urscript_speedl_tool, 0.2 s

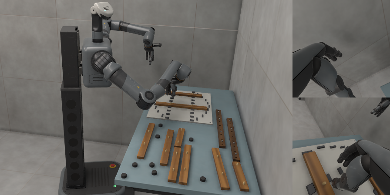R 190 740 1874, -3 100 1, -41 -2 91, 40, tips 17 18 124, 26 75 125, 6 75 125, -13 40 67. L 61 648 2330, 0 100 0, -9 0 -100, 96, tips 17 13 122, 29 -106 123, 6 -107 125, -18 -107 121. Base. Camera 814, 2 38 93, 100 -4 0

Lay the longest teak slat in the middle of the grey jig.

speedl(in_tool([0.190, -0.148, 0.010, -0.01, 0.00, -0.64]), a=5) # right
rq_move(148) # right
set_thumb([0.000, 0.000, 0.000]) # right
set_index([0.000, 0.000, 0.000]) # right
set_middle([0.000, 0.000, 0.000]) # right
set_ring([0.000, 0.000, 0.000]) # right
speedl(in_tool([0.000, 0.000, 0.000, 0.00, 0.00, 0.00]), a=5) # left
rq_move(0) # left
set_thumb([0.000, 0.000, 0.000]) # left
set_index([0.000, 0.000, 0.000]) # left
set_middle([0.000, 0.000, 0.000]) # left
set_ring([0.000, 0.000, 0.000]) # left
set_base([0.000, 0.000, 0.00])
